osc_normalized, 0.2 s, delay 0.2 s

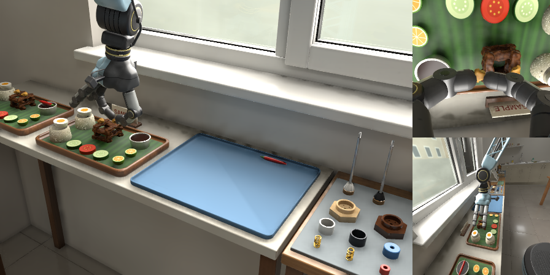R 717 -35 880, 2 17 -99, 10 98 17, 7, tips 0 -18 158, 30 119 162, 0 13 160, -30 119 162. Camera -68 -688 1336, 80 39 -45, 45 -89 2

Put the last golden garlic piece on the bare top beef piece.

[0.003, 0.009, -0.018, 0.000, 0.000, 0.000, 0.94, 0.000, 0.000, 0.000, 0.000, 0.000, 0.000, 0.000, 0.000, 0.000, 0.000, 0.000, 0.000]
